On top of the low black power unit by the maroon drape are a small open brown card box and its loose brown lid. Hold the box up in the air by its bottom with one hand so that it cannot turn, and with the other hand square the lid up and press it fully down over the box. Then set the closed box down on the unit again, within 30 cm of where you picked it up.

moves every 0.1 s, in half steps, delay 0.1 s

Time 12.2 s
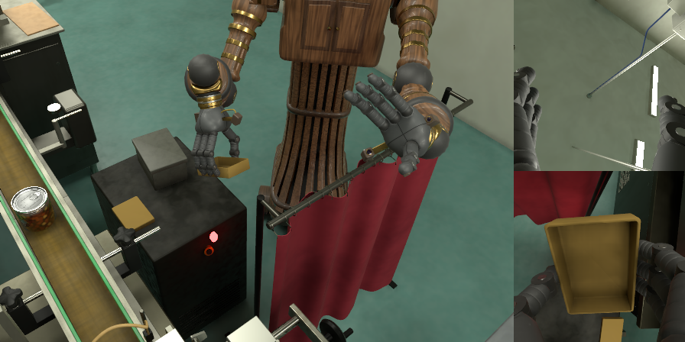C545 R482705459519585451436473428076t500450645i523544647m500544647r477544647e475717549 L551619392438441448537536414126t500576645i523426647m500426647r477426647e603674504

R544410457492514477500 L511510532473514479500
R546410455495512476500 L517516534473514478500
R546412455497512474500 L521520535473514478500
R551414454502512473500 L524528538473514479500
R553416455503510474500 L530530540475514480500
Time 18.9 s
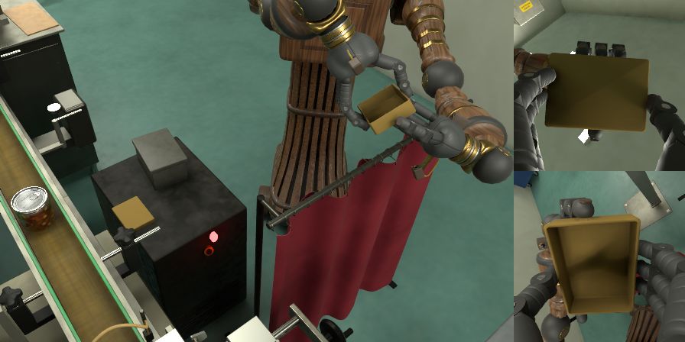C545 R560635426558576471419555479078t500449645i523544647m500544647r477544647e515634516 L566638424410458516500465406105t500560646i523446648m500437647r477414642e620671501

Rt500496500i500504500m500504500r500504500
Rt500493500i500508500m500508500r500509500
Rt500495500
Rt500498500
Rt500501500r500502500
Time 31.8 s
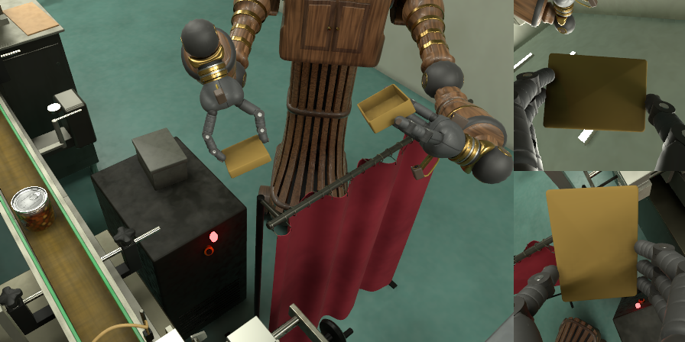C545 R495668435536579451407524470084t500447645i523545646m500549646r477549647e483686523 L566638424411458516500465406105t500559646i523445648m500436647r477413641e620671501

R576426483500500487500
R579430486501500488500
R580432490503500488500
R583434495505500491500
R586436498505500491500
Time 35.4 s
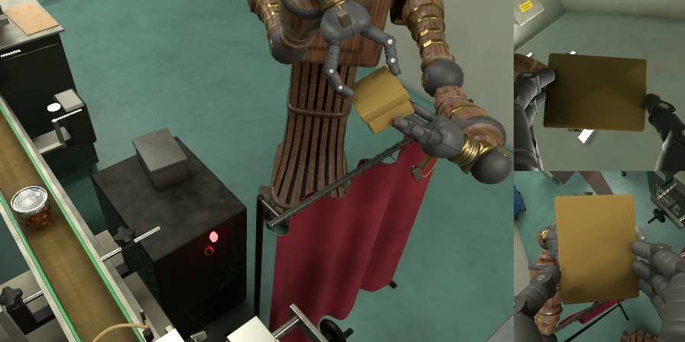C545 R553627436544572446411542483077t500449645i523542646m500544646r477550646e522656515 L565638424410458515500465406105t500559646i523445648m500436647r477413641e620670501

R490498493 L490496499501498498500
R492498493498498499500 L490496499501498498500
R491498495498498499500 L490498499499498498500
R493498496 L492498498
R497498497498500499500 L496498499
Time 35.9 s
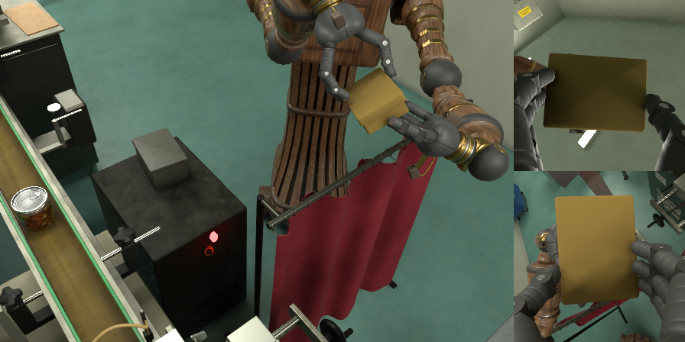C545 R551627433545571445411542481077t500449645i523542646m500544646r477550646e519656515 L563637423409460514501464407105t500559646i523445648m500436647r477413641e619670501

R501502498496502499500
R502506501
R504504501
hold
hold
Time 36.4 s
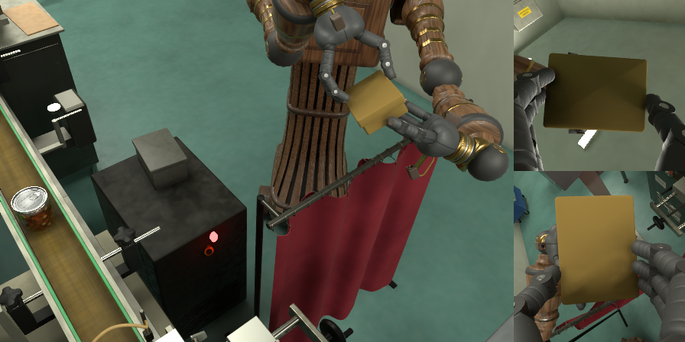C545 R551628433545569444411542481077t500449645i523542646m500544646r477550646e519657515 L562637423409460514501464407105t500559646i523445648m500436647r477413641e619669500

hold
R499502502498500499500
R499504504496502499500
R501506504495502496500
R503506505495504496500
R503508505494504498500
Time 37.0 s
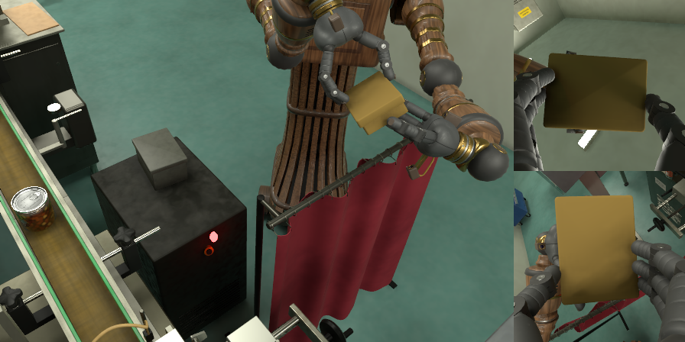C545 R551629433545567442412543481077t500449645i523542646m500543646r477550646e520660515 L562637423409460514501464407105t500559646i523445648m500436647r477413641e619669500

R503506503494504498500
R505506504495504496500
R504504501495504496500
R504504501494502498500
R504504501496502499500
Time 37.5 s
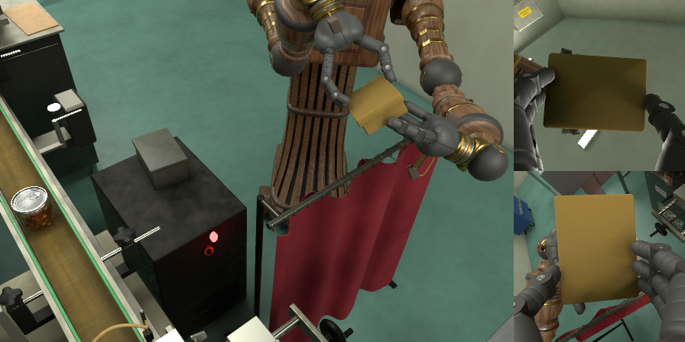C545 R552631434545563437412544482077t500449645i523542646m500543646r477550646e523666517 L562637423409460514501464407104t500559646i523445648m500436647r477413641e619669500

R504504499496504499500
R504506499
R504506499496502499500
R504504499496502499500
R504504499498502499500
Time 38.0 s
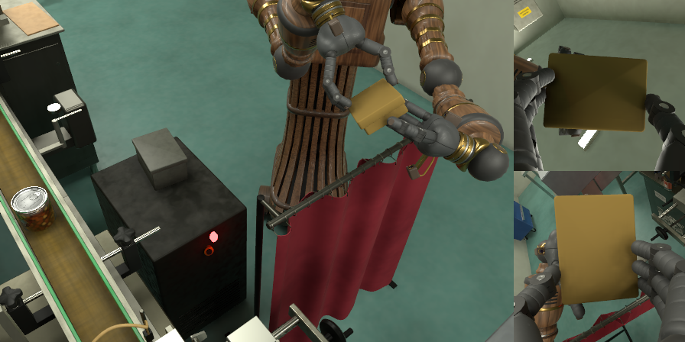C545 R553632433544560433412545482077t500449645i523542646m500543646r477550646e525670518 L562637423409460514501464407105t500559646i523445648m500436647r477413641e619669500

R504504499498502499500
hold
R502502499
R502502499
R504502499
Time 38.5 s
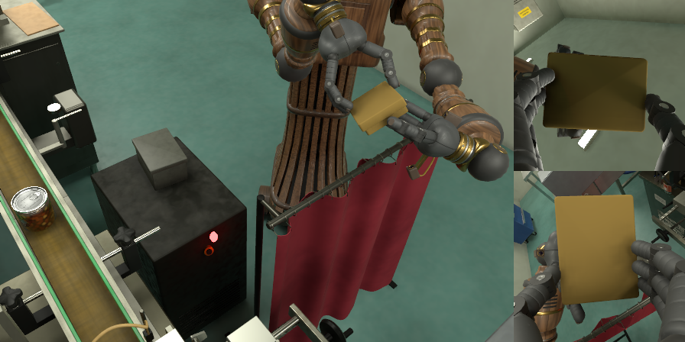C545 R554633433544559432412545482077t500449645i523542646m500543646r477550646e527671518 L562637423409460514501464407105t500559646i523445648m500437647r477413641e619669500

R504502499
R504504499
R502502501
R499498502
R498496501
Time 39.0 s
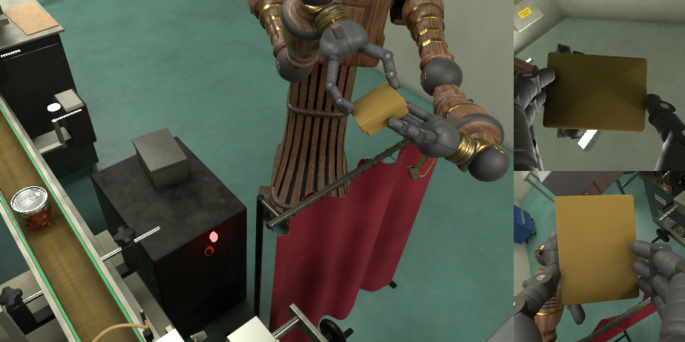C545 R554633433543559432412545483077t500449645i523542646m500544646r477550646e527671519 L563638423409461514501464407105t500559646i523445648m500437647r477413641e619669500

hold
L498498501
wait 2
Rt500505500m500499500r500494500
Rt500501500m500500501r500500501
Rt500498500i500502500m500502500r500501500
Rt500497500i500503500m500503500r500502500
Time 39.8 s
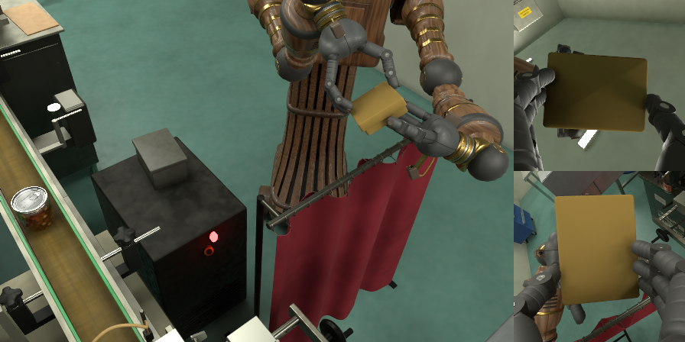C545 R554633433544559432412545483077t500449645i523542646m500544646r477551646e527671518 L562637423409461514501464407105t500559646i523445648m500437647r477413641e619669500

Rt500496500i500505500m500504500r500503500
Rt500493500i500512500m500511500r500507500
Ri500512500m500513500r500508500
Rt500496500m500511500r500504500
Rt500499500m500504500r500498500
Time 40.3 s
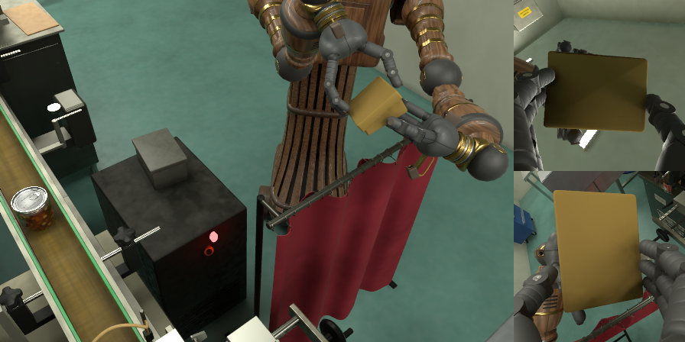C545 R554633433544559432412545483092t500443645i523552647m500553647r477558646e527671518 L562637423409461514501464407105t500559646i523445648m500437647r477413641e619669500

Rm500499500
hold
hold
R501500498502498499500t500497500i500503500m500502500r500501500
R502502492507494498500
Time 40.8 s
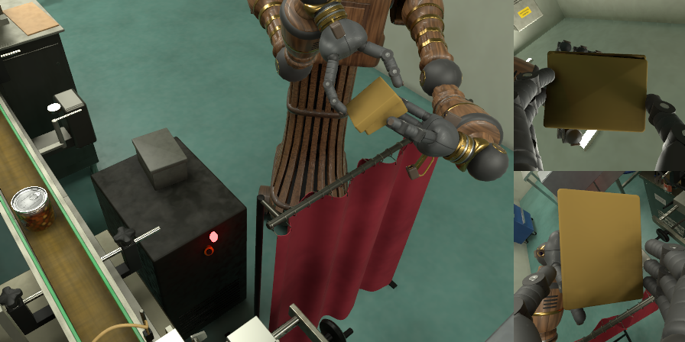C545 R554633433544559432412545483096t500442645i523556647m500556647r477557646e527671518 L562637423409460514501464407105t500559646i523445648m500437647r477413641e619669500

R503502488509490496500
R501502488512486493500r500501500
R501502488514484494500
R501502488516486494500
R503500490514486494500
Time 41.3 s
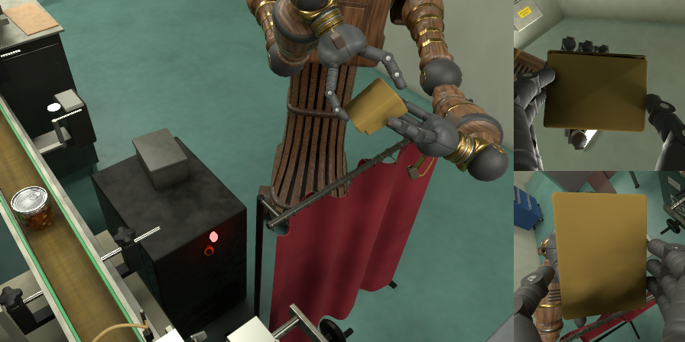C545 R555634430552563443416550479100t500440645i523558647m500558647r477558646e520665516 L562637423409460514501464407105t500559646i523445648m500437647r477413641e619669500

R503500490514486494500
R503500488515486492500
R501502488515486492500
R501502488514486494500
R501502488514486496500
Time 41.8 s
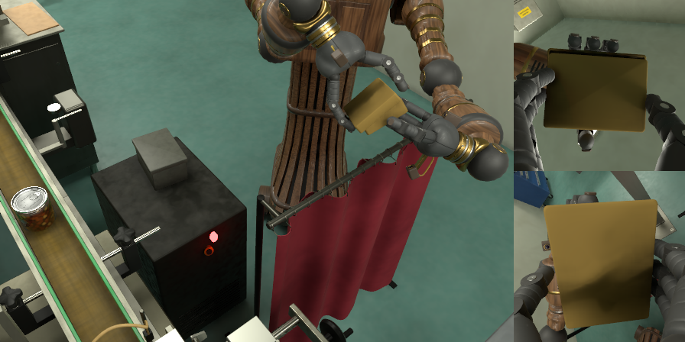C545 R556635427563567460423559476101t500440645i523558647m500558647r477558646e514653514 L562637423409460514501464407105t500559646i523445648m500437647r477413641e619669500

R503500488512486495500t500503500i500499500m500499500r500498500
R505500489510490495500t500507501i500497501m500497501r500496501
R502502494507494496500t500503500i500499500m500499500r500499500
Rt500505501i500497501m500497501r500497501
Rt500507500i500496500m500496500r500496500
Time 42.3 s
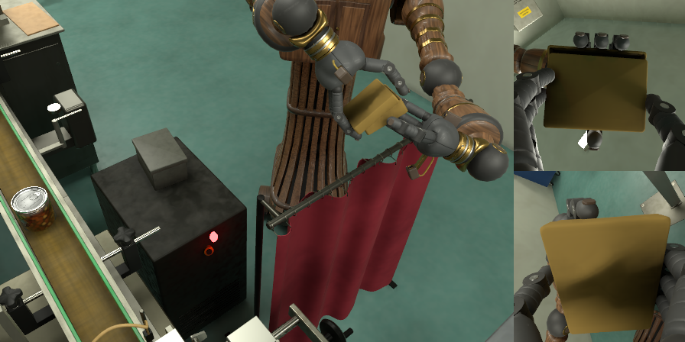C545 R557636424570567475428565474095t500444645i523557647m500557647r477556647e511635515 L562637423409460514501464407105t500559646i523445648m500437647r477413641e619669500

Rt500498500i500500499m500500499r500501500
Rt500501499i500497499m500497499r500496499
Rt500500499i500496500m500496500r500496500
Rt500502500i500495500m500495500
R500498500t500503500i500494500m500494500r500495500
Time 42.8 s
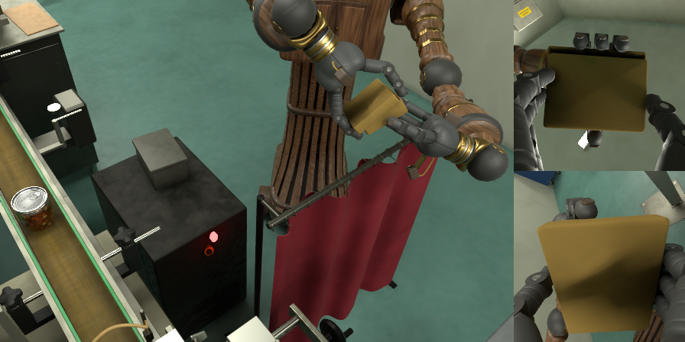C545 R557636424570567475428565474089t500446645i523553646m500553646r477552646e511635515 L562637423409460514501464407105t500559646i523445648m500437647r477413641e619669500

Rt500503500i500495500m500495500r500495500
Ri500495500m500495500
Rt500503500i500495500m500495500r500495500
Rt500501500i500499500m500495500r500499500
Rt500502500i500499500m500499500r500499500
Rt500507500i500497500m500497500r500497500
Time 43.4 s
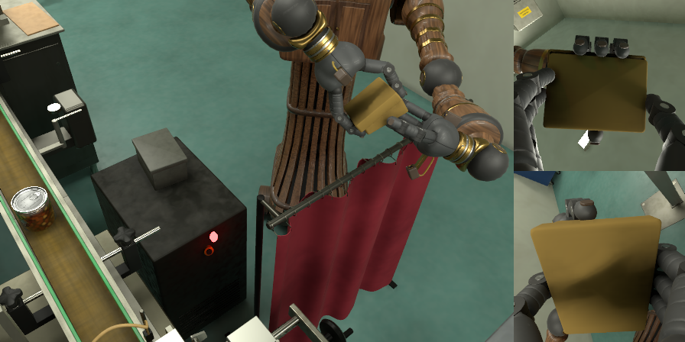C545 R557636424570567475428565474081t500448645i523547646m500547646r477547647e511634515 L562637423409460514501464407105t500559646i523445648m500437647r477413641e619669500

Rt500511500i500495500m500496500r500495500
Rm500495500
Rt500511500i500493500m500493500r500493500
Rt500510500i500492500
hold
Rr500493500
hold
Rt500505500i500497500m500496500r500497500
Rt500501500i500500501m500501500r500501500
Rt500498500i500502500m500502500r500502500
Rt500497500i500503500m500503500r500503500
Rt500496500i500504500m500504500r500504500
Rt500492500i500508500m500508500r500508500
Ri500508500m500508500r500508500
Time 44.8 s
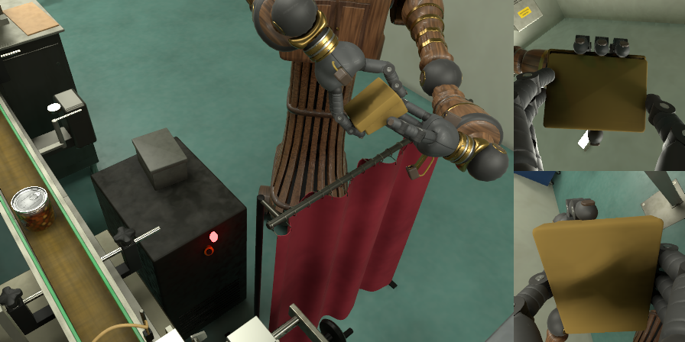C545 R557636424570567475428565474084t500448645i523550647m500549647r477549647e511634515 L562637423409460514501464407105t500559646i523445648m500437647r477413641e619669500

hold
hold
Rt500499500
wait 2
R498498501
R493494502
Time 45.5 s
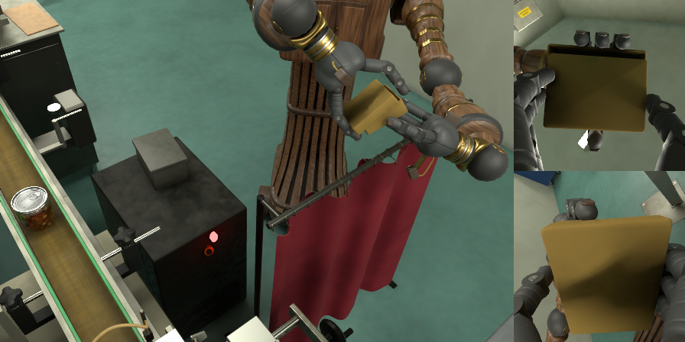C545 R557636424570567475428565474098t500441645i523557647m500557647r477557647e511634515 L562637423409460514501464407105t500559646i523445648m500437647r477413641e619669500

R489490503500498500500
R488488505
R488488507
R488488505
R489490503
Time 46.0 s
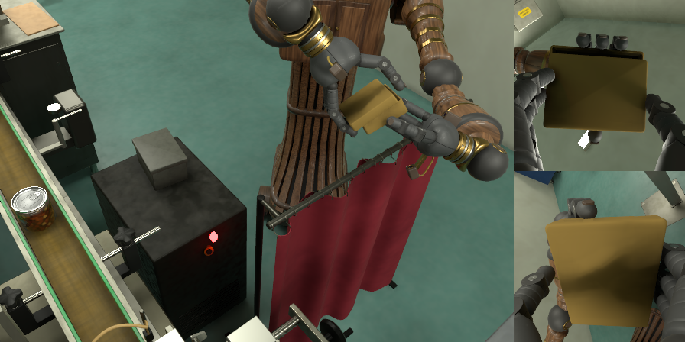C545 R554633425570567476428565474098t500441645i523557647m500557647r477557647e509632516 L562637423409460514501464407105t500559646i523445648m500437647r477413641e619669500

R491492504
R493492504
hold
hold
Rt500505500i500497500m500496500r500496500
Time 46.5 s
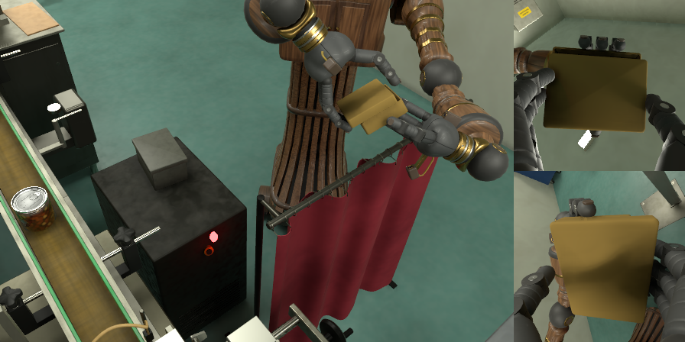C545 R552632425570567476428565474098t500441645i523557647m500557647r477557647e508631516 L562637423409460514501464407105t500559646i523445648m500437647r477413641e619669500

Rt500506500i500496500m500495500
Ri500496500m500495500r500495500
Ri500496500m500495500r500495500
Ri500496500m500495500r500495500
Ri500496500m500495500r500495500
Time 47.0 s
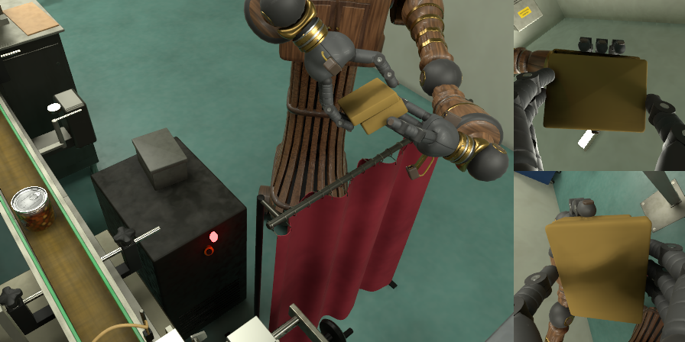C545 R552632425570567476428565474088t500446645i523553647m500552647r477552647e508631516 L562637423409460514501464407105t500559646i523445648m500437647r477413641e619669500

Rt500497500i500495500m500495500r500495500
Ri500495500m500500501r500501500 Lt500488500m500519502
Ri500495500m500501500r500501500
Ri500495500
Ri500495500
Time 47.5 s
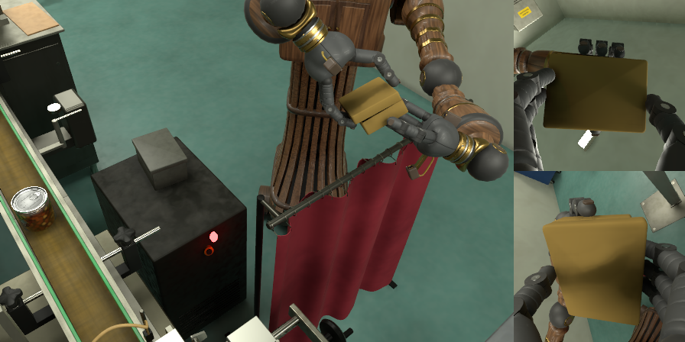C545 R552632425570567476428565474089t500443645i523547647m500549647r477550647e508631516 L562637423409460514501464407105t500559646i523445648m500437647r477413641e619669500

Ri500495500
Ri500495500
Ri500495500
Ri500495500
Rt500505500i500499500m500499500r500499500
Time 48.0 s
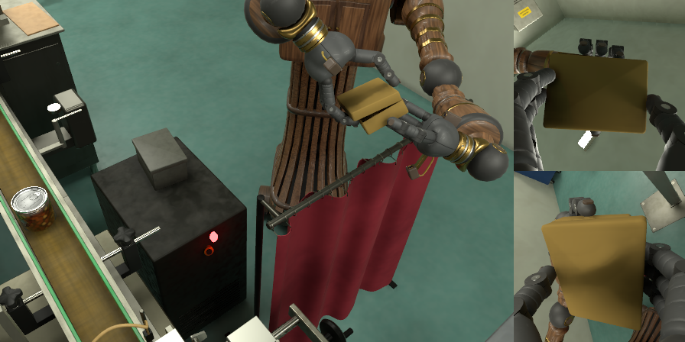C545 R552632425570567476428565474089t500443645i523541647m500550647r477550647e508631516 L562637423409460514501464407105t500559645i523446648m500437647r477413641e619669500

Rt500509500i500499500m500497500r500498500
Rt500512500i500497499m500496500r500496500
Rt500512500i500496499m500495500r500495500
Rt500508500i500495499
Rt500509500i500491500m500495500r500495500
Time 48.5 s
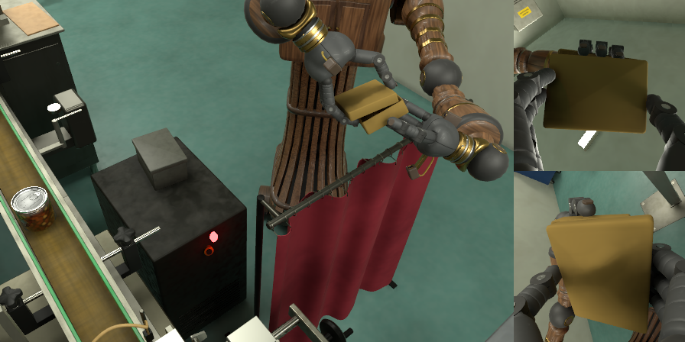C545 R552632425570567476428565474078t500451645i523541646m500546646r477547647e508631516 L562637423409460514501464407105t500559645i523446648m500437647r477413641e619669500

Rt500509500i500490500r500495500
Rt500510500i500490500m500496500r500495500
R499498502
R499494504501502504500
R498490506500504508500
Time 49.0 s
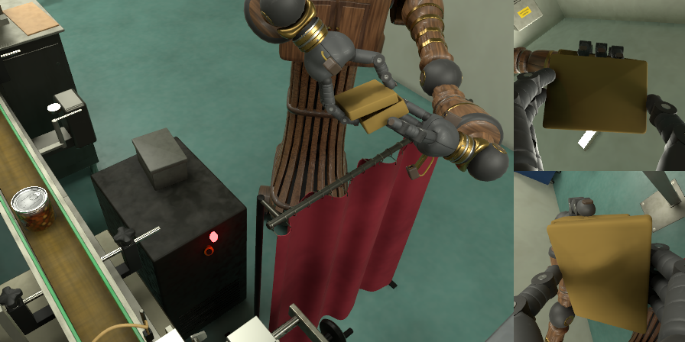C545 R552632425569568476428564474074t500451645i523539646m500543646r477544646e508631516 L562637423409460514501464407105t500559645i523446648m500437647r477413641e619669500

R500486508499508510500 L501500504498500499500
R499488510500510513500 Lt500488502i500505501m500516502
R504484509501510517500 L499500504498500499500
R508484509503512518500 L499500504498502499500
R510484507504510514500 L501500504498502499500t500484501i500504500m500520502
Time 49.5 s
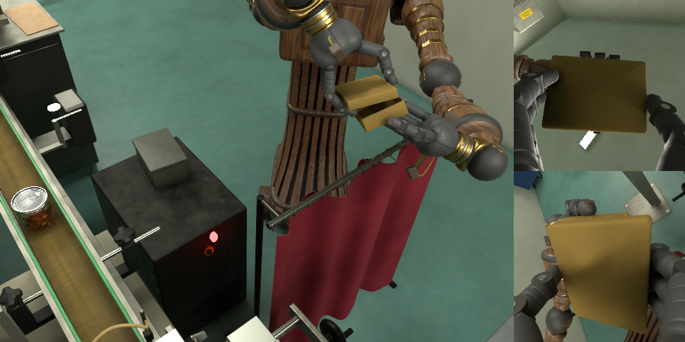C545 R552628427558576471419555481074t500451645i523539646m500543646r477544646e511631516 L562638424409461515501463407105t500559646i523449648m500437647r477413641e619670501

R511488505503508511500 L501498504
R507490504500506508500 L499500504499500498500
R505496504 Li500501499m500522501
R502498501499502502500
hold
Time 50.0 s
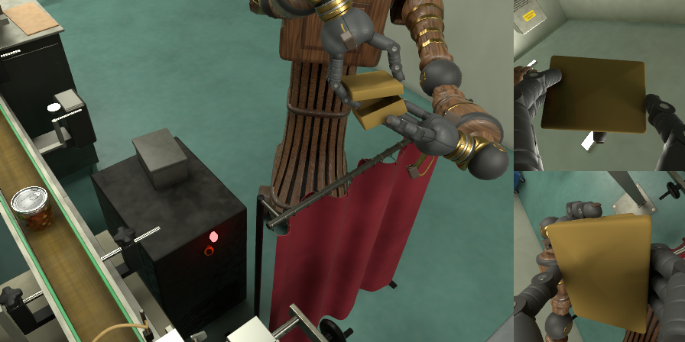C545 R554626428551580469414549486074t500451645i523539646m500543646r477544646e514626518 L562638424409462516500462408104t500558646i523452648m500436646r477413641e619670501

R499498502500500500500
hold
hold
R502498501500502506500
R505496504500506513500
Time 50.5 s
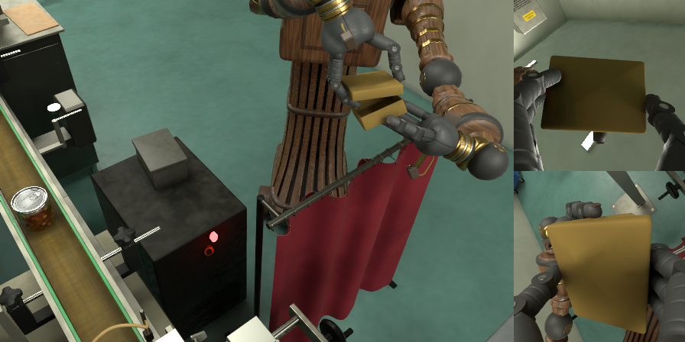C545 R554626428550581468413548487074t500451645i523539646m500543646r477544646e515626518 L562638424409462516500462408104t500558646i523451647m500436646r477413641e619670501

R509494505500508515500 L501498502
R512496503498506514500
R508502500499504510500
R503508497
R501508496
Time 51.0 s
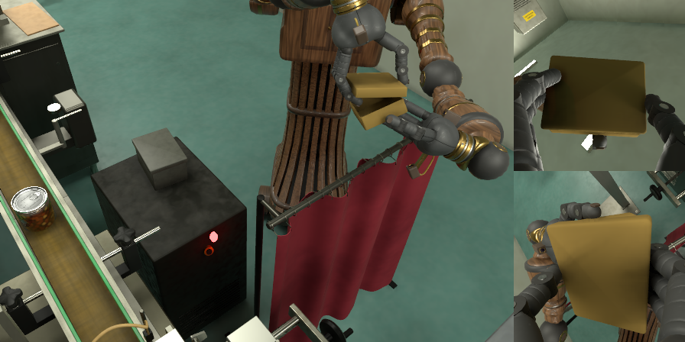C545 R556626428539586466408538491074t500451645i523539646m500543646r477544646e519621520 L562638425409462516500462408104t500558646i523451647m500436646r477413641e619670501

R501506498 Lm500523503
R501504502
R500502506
R501504504496502501500
R499504502494502500500
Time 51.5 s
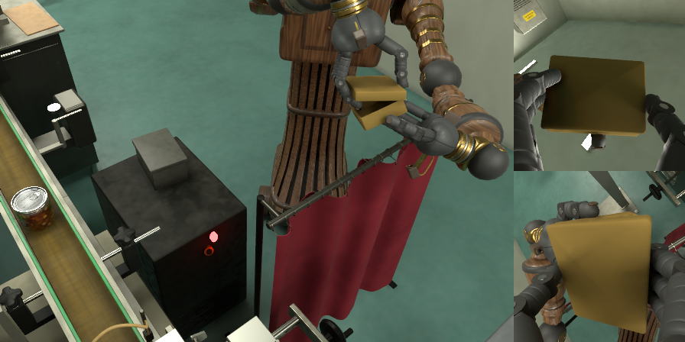C545 R556628428539585465408538491074t500451645i523539646m500543646r477544646e519624519 L562638425409462516500462408104t500558646i523451647m500436646r477413641e619670501

R499504502496502499500
Lm500524502
R499500502
hold
Rt500508500i500494500m500499500r500498500
Rt500503500i500498500r500499500
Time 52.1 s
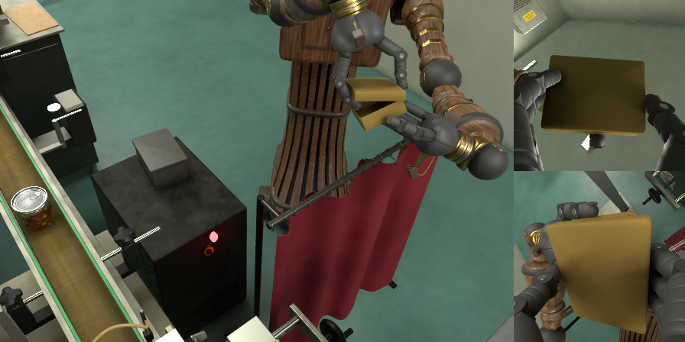C545 R556629428539584463408538491074t500450645i523539646m500543646r477544646e520631517 L562638424409462516500462408104t500558646i523452647m500436646r477413641e619670501

Rt500499500i500501500m500501500r500501500
Rt500498500i500502500m500502500r500502500
Rt500497500i500503500m500504500r500504500
hold
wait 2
Rt500497500i500504500m500504500r500503500
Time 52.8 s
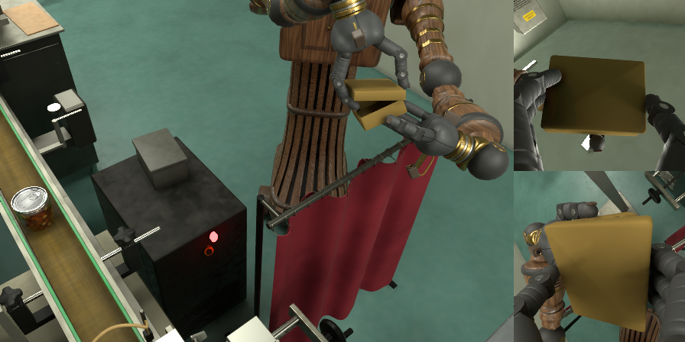C545 R556629428539584463408538491082t500447645i523542646m500546646r477548646e520631517 L562638424409462516500462408104t500558646i523452647m500436646r477413641e619670501

Ri500509500m500505500r500503500
R500500500501498498500t500499500m500504500
R500502500t500499500i500509500m500505500r500505500
R500504500499496498500t500501500i500504500m500503500r500503500
R501508498499494496500t500497500i500506500m500506500r500506500
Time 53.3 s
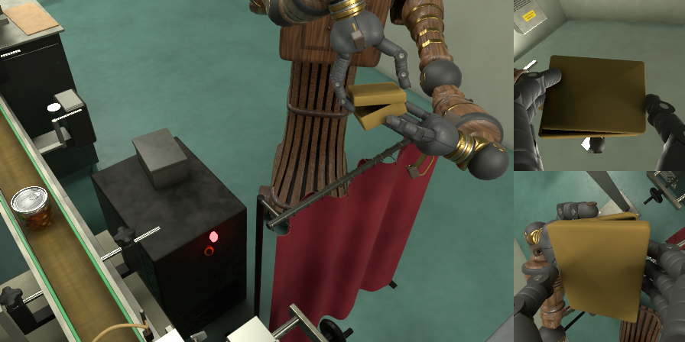C545 R556629428540584463409539490089t500445645i523552646m500552647r477552646e519631517 L562638424409462516500462408104t500558646i523452647m500436646r477413641e619670501

R501508498499494496500t500498500i500502500m500502500r500502500
R502508499499494496500t500495500i500505500m500505500r500505500
R504506499499492496500t500497500i500502500m500502500r500502500
R502506501499492496500t500495500i500505500m500504500r500504500
R498504499499494496500t500497500i500503500m500503500r500503500
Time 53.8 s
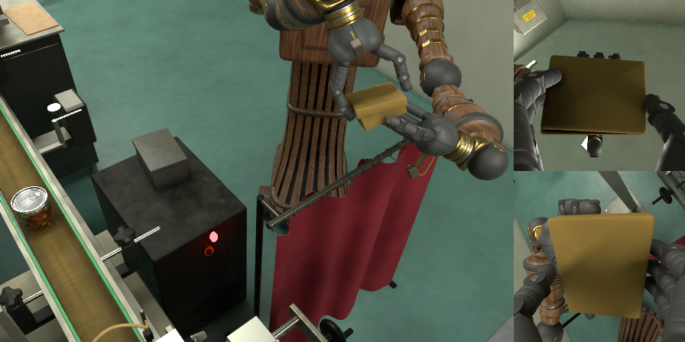C545 R556631428546582466411543484097t500442645i523557647m500557647r477557647e518633517 L562638424409462516500462408104t500558646i523452647m500436646r477413641e619670501

R494504498501496496500
R492500500
hold
hold
hold
R499500502t500504500i500499500m500499500r500499500
